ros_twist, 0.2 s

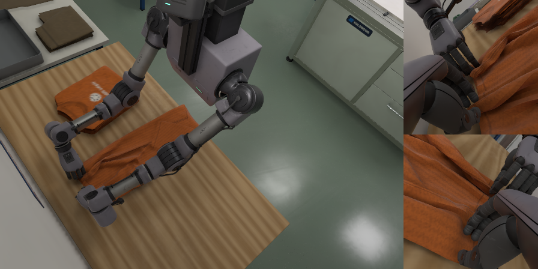R 528 -148 18, 0 0 -100, 7 100 0, 22, tips 15 28 124, 22 66 125, 5 65 125, -12 66 121, -32 66 109. L 552 2 34, 1 -24 -97, 0 97 -24, 8, tips 16 -39 121, 22 -62 124, 5 -63 124, -12 -61 122, -31 -62 109. Base. Camera 678 537 1362, -45 -31 -84, -74 65 16

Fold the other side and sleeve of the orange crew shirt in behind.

right_twist: {linear: {x: 0.000, y: 0.000, z: 0.000}, angular: {x: 0.00, y: 0.00, z: 0.00}}
right_gripper: {position: 0.023}
right_thumb: {thumb_x: 0.000, thumb_y: 0.000, thumb_z: 0.000}
right_index: {index_x: 0.000, index_y: 0.000, index_z: 0.000}
right_middle: {middle_x: 0.000, middle_y: 0.000, middle_z: 0.000}
right_ring: {ring_x: 0.000, ring_y: 0.000, ring_z: 0.000}
right_little: {little_x: 0.000, little_y: 0.000, little_z: 0.000}
left_twist: {linear: {x: -0.003, y: 0.000, z: 0.071}, angular: {x: 0.00, y: 0.00, z: 0.00}}
left_gripper: {position: 0.013}
left_thumb: {thumb_x: -0.005, thumb_y: 0.035, thumb_z: 0.010}
left_index: {index_x: -0.001, index_y: -0.010, index_z: 0.003}
left_middle: {middle_x: 0.000, middle_y: -0.006, middle_z: 0.003}
left_ring: {ring_x: 0.002, ring_y: -0.008, ring_z: 0.000}
left_little: {little_x: -0.003, little_y: -0.008, little_z: 0.000}
cmd_vel: {linear: {x: 0.000, y: 0.000}, angular: {z: 0.00}}
